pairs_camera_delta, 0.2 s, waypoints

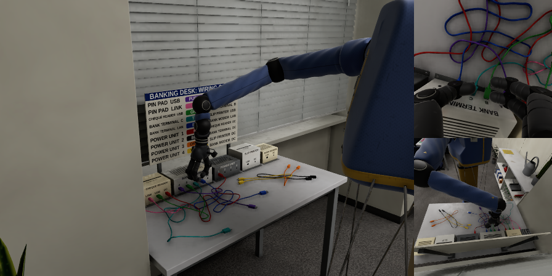R -37 196 1568, -6 96 28, -57 20 -80, 26, tips 0 -25 159, 15 23 160, -15 23 160. Camera 721, -2 -96 -29

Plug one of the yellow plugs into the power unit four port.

position x=+147 y=-27 z=+81 rotation rx=-5.4 ry=-38.2 rz=-8.4 thumb thumb_x=+0 thumb_y=+0 thumb_z=+0 index index_x=+0 index_y=+1 index_z=+0 middle middle_x=+0 middle_y=+0 middle_z=+0
